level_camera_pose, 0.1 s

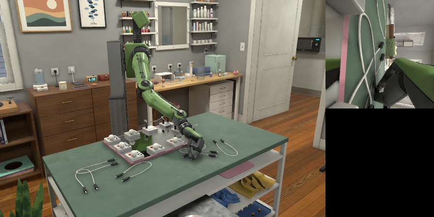R 130 563 1080, -26 61 -75, 93 -6 -36, 0, tips 14 36 125, 16 57 127, 6 44 67, -10 41 58. Base. Camera 1415, -1 29 96, 100 2 0
R532641520474561425593494464000t500500500i500500500m500500500r500500500 B500500500

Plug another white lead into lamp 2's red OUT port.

R532642520474561425593495463000t502514496i503483494m500500497r500501499
